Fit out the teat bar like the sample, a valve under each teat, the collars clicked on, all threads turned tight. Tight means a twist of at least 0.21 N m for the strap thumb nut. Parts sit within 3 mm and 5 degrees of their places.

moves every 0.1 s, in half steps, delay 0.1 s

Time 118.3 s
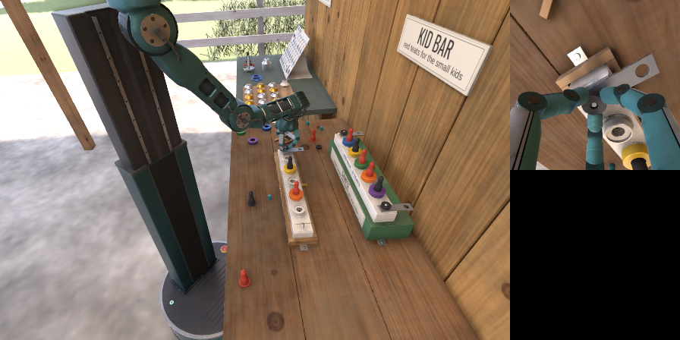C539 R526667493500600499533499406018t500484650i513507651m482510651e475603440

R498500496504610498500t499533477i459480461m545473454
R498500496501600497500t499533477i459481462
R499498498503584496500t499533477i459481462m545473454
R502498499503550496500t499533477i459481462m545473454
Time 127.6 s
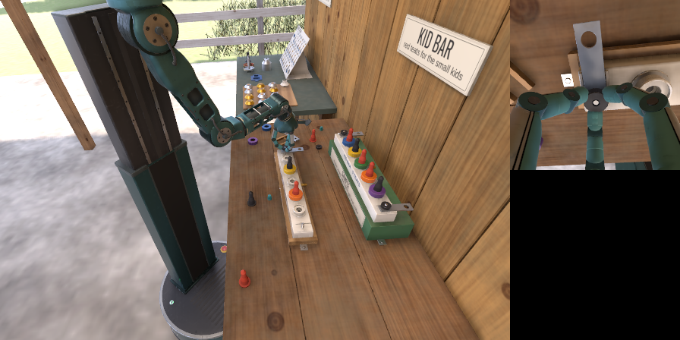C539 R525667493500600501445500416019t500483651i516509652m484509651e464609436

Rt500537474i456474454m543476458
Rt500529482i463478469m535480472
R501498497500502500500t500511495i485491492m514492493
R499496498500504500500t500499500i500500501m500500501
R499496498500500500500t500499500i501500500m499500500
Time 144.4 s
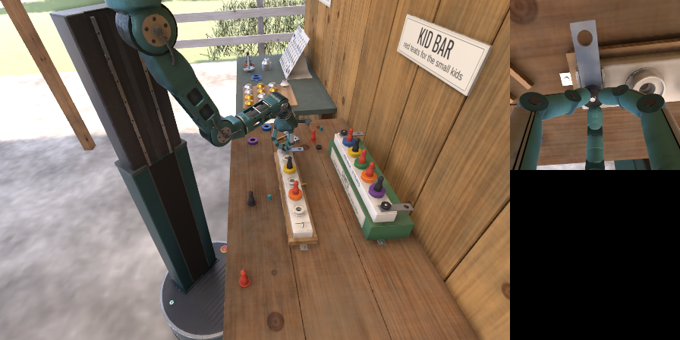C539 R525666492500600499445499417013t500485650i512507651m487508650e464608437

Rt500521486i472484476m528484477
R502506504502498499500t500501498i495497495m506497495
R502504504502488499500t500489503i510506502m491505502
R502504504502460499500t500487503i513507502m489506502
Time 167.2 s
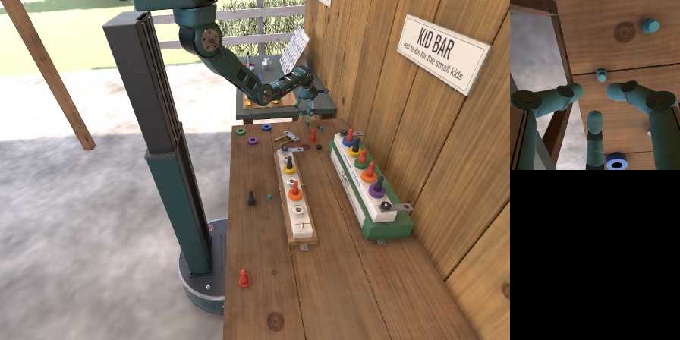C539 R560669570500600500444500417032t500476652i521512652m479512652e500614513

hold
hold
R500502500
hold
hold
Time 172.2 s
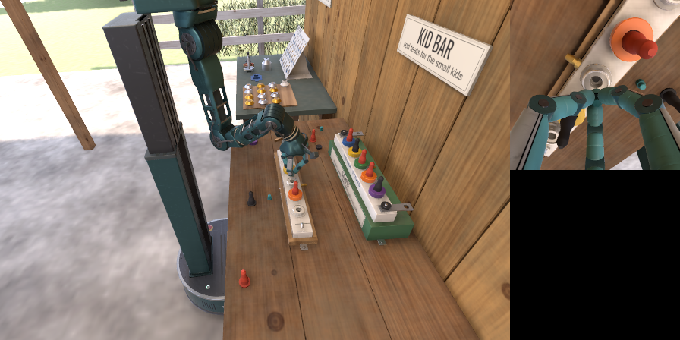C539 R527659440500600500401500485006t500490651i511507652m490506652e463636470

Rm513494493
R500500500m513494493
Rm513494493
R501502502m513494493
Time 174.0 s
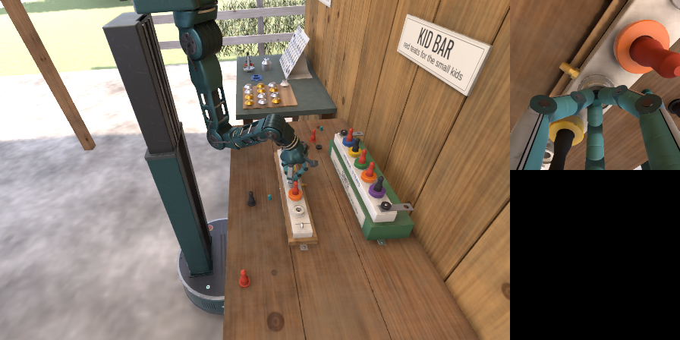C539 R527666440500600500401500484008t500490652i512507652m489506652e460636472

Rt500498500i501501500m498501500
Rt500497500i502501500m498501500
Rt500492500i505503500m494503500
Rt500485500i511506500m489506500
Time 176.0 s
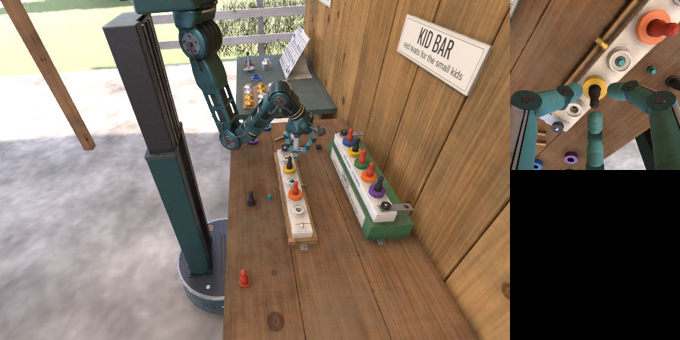C539 R535643456500600500403500475033t500475653i522512652m478513652e476634469

R545498600500484500500
R545500600502484499500
R547500599502484499500
R544502599502484499500
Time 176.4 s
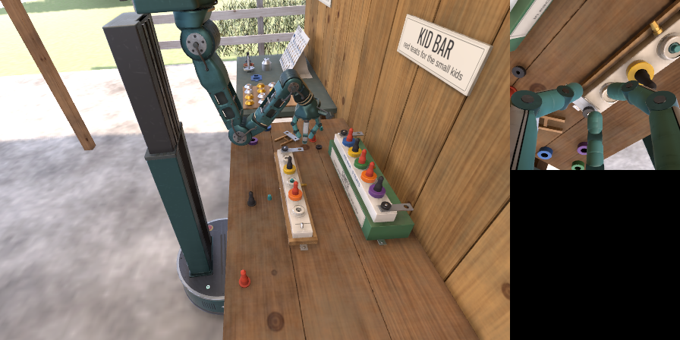C539 R545643479500600499407499464033t500475653i522512652m478513652e483632475

R544500599502484499500
R545500600502484499500
R547500599502482499500
R544500599502482499500
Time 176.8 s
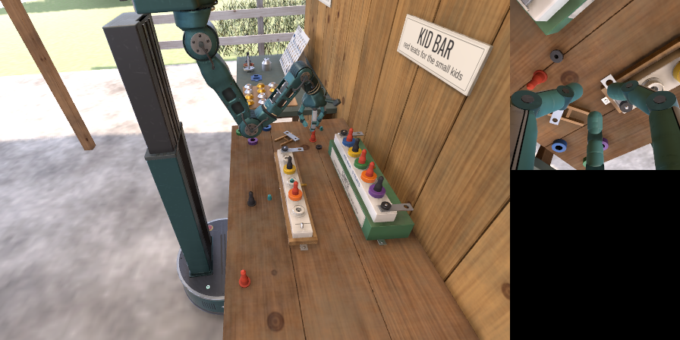C539 R555643501499600499412499452033t500475653i522512652m478513652e492628484

R544500599501484497500
R547502599501484497500
R546506598502484499500
R544522594502484499500
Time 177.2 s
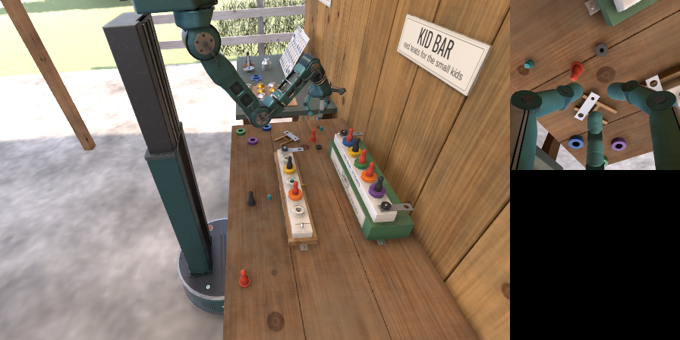C539 R565643523500600499419499441033t500475653i522512652m478513652e500621494

R543542591502484499500
R539558583502486499500
R535568574502488499500
R529576564501490497500
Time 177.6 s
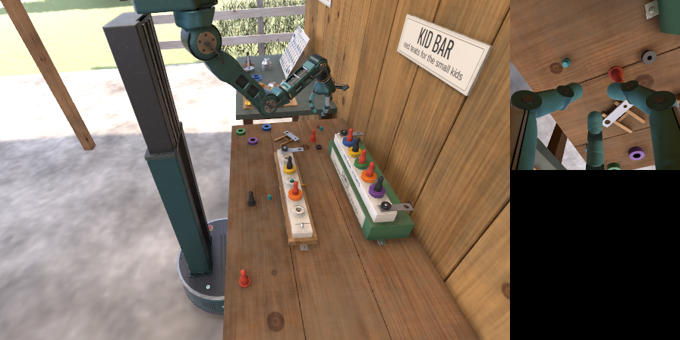C539 R573653543499600499426499433033t500475653i522512652m478513652e506614503

R524576548503492496500
R516560528
R508538507502498499500
R502518499
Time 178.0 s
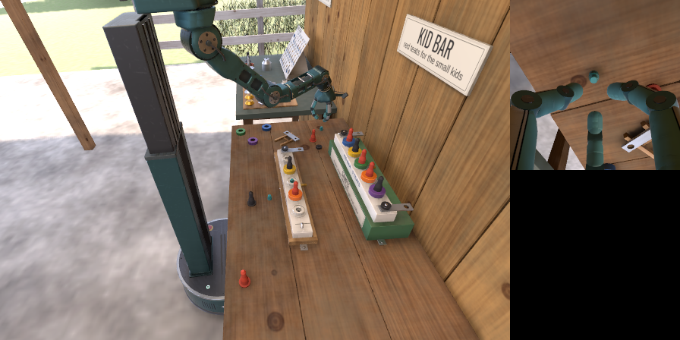C539 R577667552500600500430499429033t500475653i522512652m478513652e509610506

R501506497
hold
hold
R501522497t500503500i498499500m502499500
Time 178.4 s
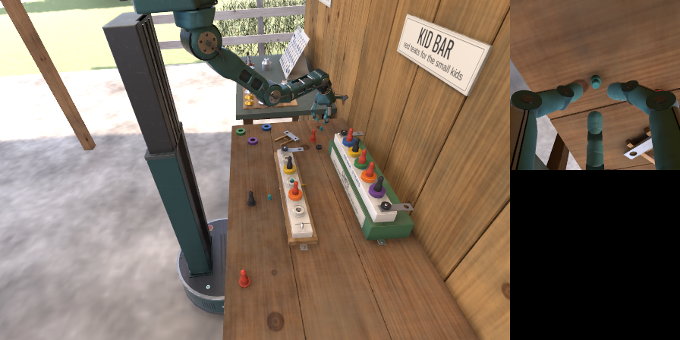C539 R578669552500600500430500429033t500475653i522512652m478513652e509611506

R500544496t500506500i496498500m504498500
R498550496
R499540498t500506500i496498500m504498500
R500522500t500506500i496498500m504498500
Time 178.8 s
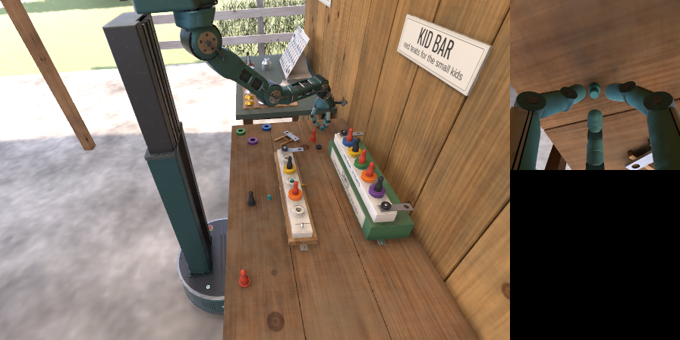C539 R577677552499600500430499429025t500481653i518511652m481511652e509610506

R500508500499498498500t500506500i496498500m504498500
R500500500t500506500i496497500m504498500
R500498500500500500500t500506500i496497500m504497500
Rt500506500i496497500m504497500
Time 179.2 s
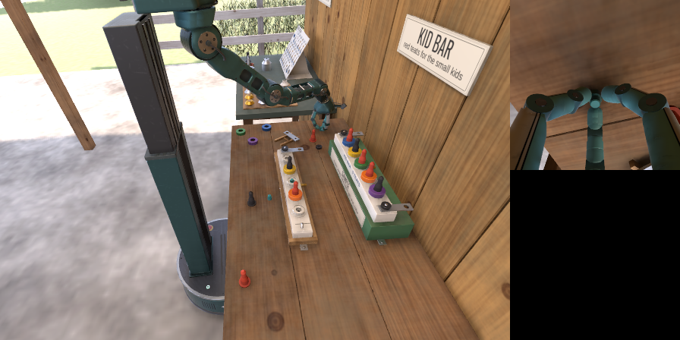C539 R577679552500600499431500428014t500488653i514508653m485508653e509610506

Rt500506500i495497500m504497500
Rt500501499i499499499m501499499
R500498500t500505497i494497496m506496496
R500486500500502500500t500509494i489494493m511493493
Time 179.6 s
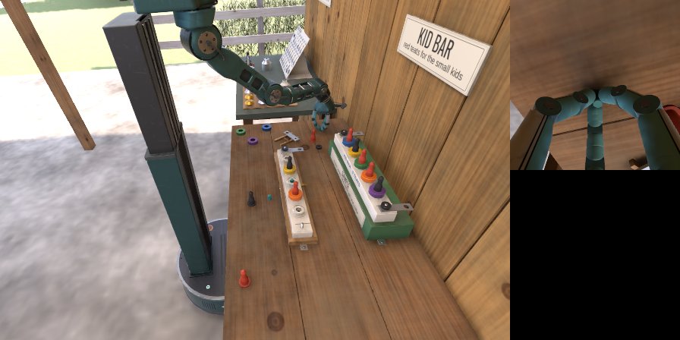C539 R577679552500600500430500428009t500491653i512507653m487507653e509610506

R499466498t500512494i486492492m514492492
R495438494t500511494
R490420485500498500500m514492492
R476424465t500509495
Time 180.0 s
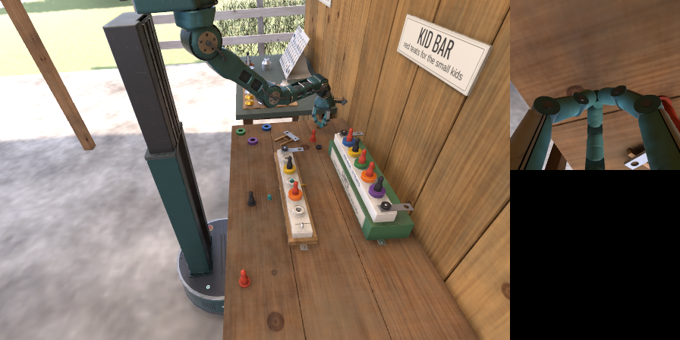C539 R577669551500600500430500429006t500493652i511506652m488507652e507613504

R461442443501496502500
R448466426501494502500
R442488415498494501500
R438500410498494501500
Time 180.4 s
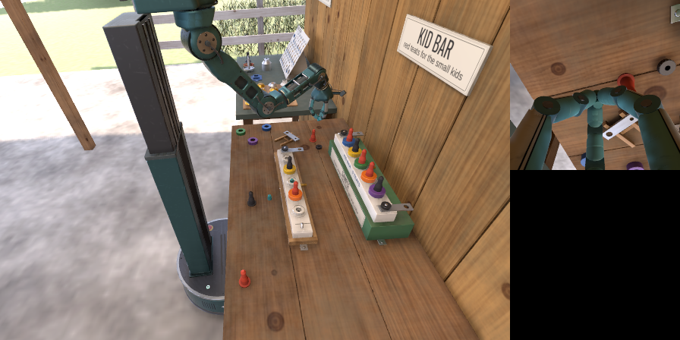C539 R568658537501600501432501426006t500493652i511506652m488507652e498623495

R438502410499494503500
R439502412499494503500
R439502412498494501500
R440504409498494501500
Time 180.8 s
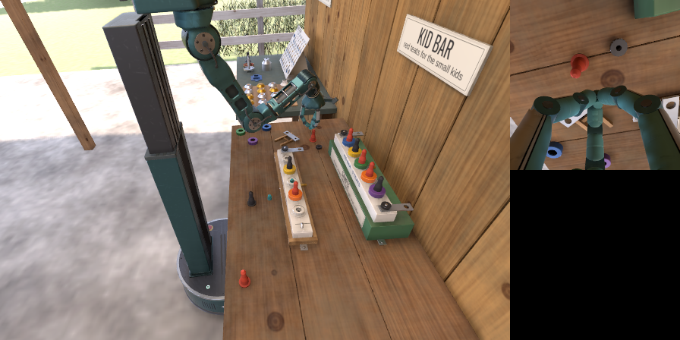C539 R554658518501600501435501424006t500493652i511506652m488507652e485631484

R440502409499492503500
R439502412499492503500
R438502410499494503500
R438502410498494501500
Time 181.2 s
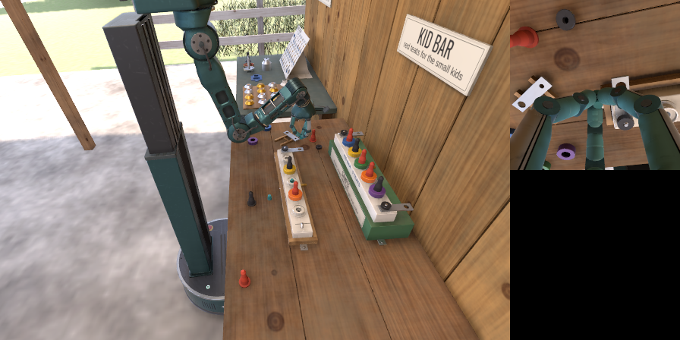C539 R541658498500600500439501420006t500493652i511506652m488507652e472635476

R441502413498494501500
R447502424499494503500
R456502435
R472502458500498500500
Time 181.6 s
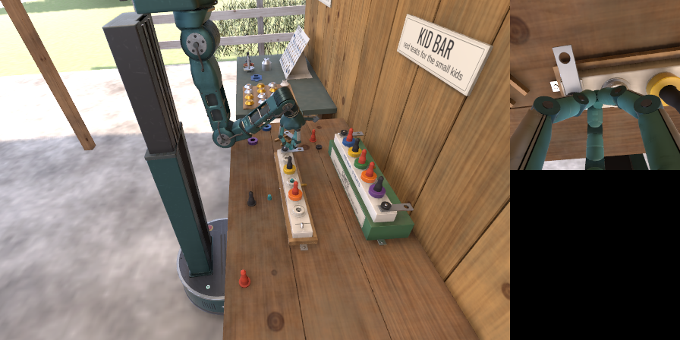C539 R528658480500600500443500418006t500493652i511506652m488507652e462636474

R487504478500498500500i487494493
R494512492i487494493
R499518498i487494493
R500512500498500501500i487494493
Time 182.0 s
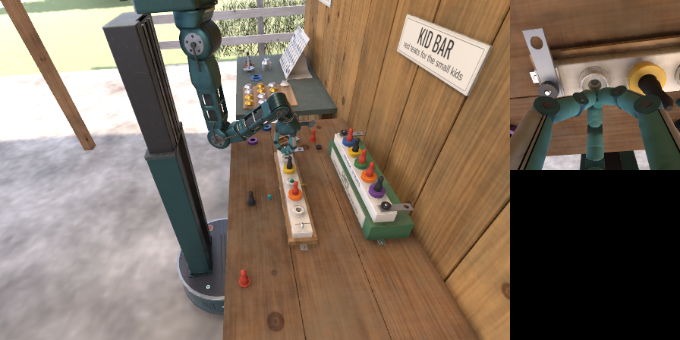C539 R525660476500600501444501417006t500493652i511506652m488507652e460636474

Ri487494493
Ri487494493
Ri486494493
Ri486494493
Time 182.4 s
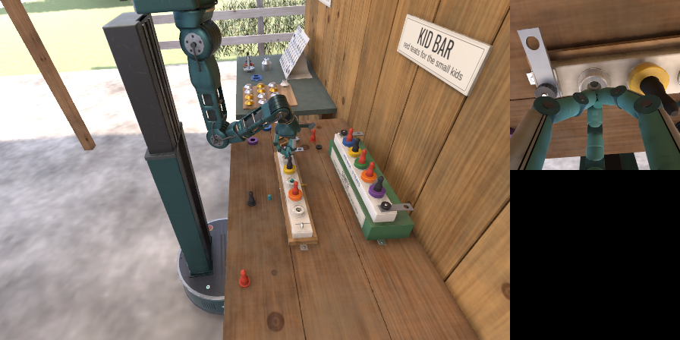C539 R525661476500600500444500417006t500493652i511506652m488507652e459636474

R504502504i486494493
R508504507i486494492
R506512504i486494492
R503518501i486494492m515492492
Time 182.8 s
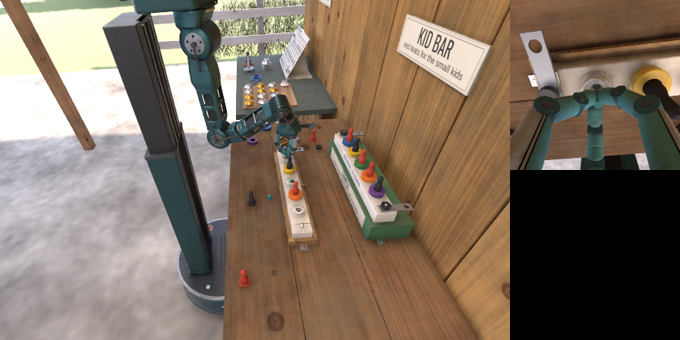C539 R526662476500600500444500417006t500493652i511506652m488507652e460636474

R498518501i486494492m515492492
R498516501i486495492
R500512500i486495492m514493492
R500508500i486495492m514493492
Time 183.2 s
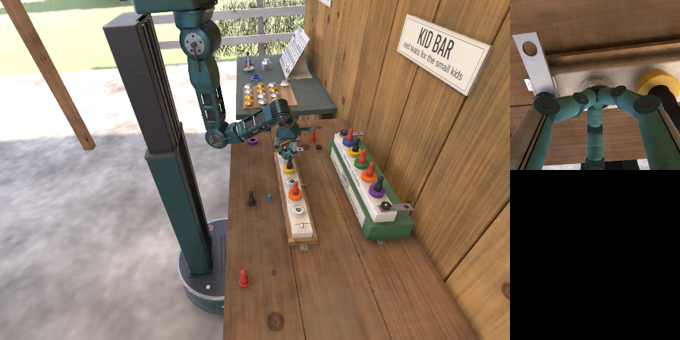C539 R526666476500600500444500417006t500493652i511506652m488507652e458636475

Ri486495493m514493492
Ri486495493m514493492
Ri486495493m514493492
Ri486495493m514493492
Rt500507497i490496495m511494494
Rt500502499i496499498m504498498
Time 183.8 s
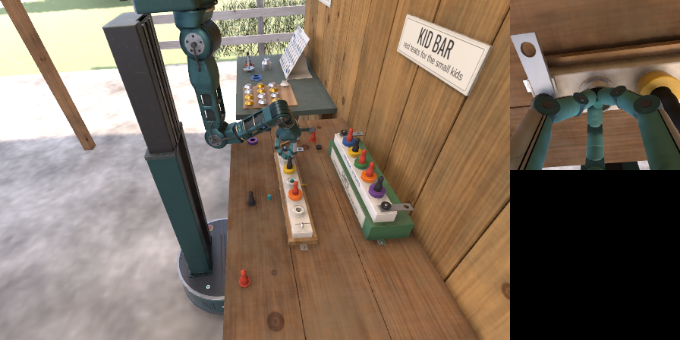C539 R526666477500600500444500417006t500493652i511506652m488507652e458636475

Rt500499500i501500500m499500500
Rt500499500i501501500m499501500
Rt500498500i502501500m498501500
Rt500498500i502501500m498501500
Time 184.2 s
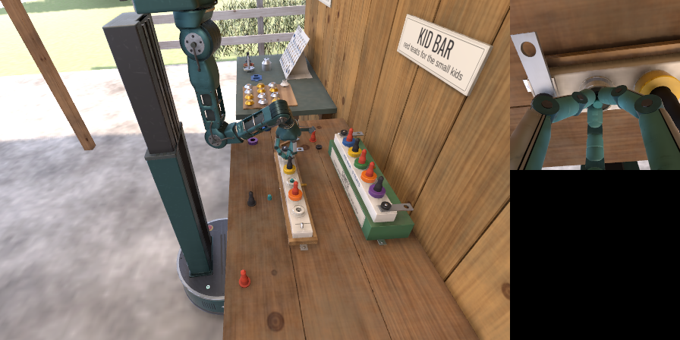C539 R526666476500600500444500417008t500491652i512507652m487508652e458636475

Rt500492500i505503500m494503500
Rt500483500i512507500m488507500
Rt500474499i519511500m481511500
Rt500470500i523513500m478513500
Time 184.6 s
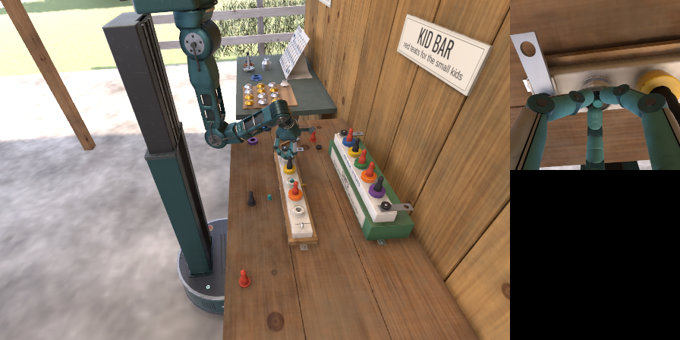C539 R526666476500600500444500417019t500485650i516509651m483510651e458636475

Rt500482501i521512501m479512501
Rt500498501i504502501m495503501
Rt500506501i495497501m505497501
Rm509495501
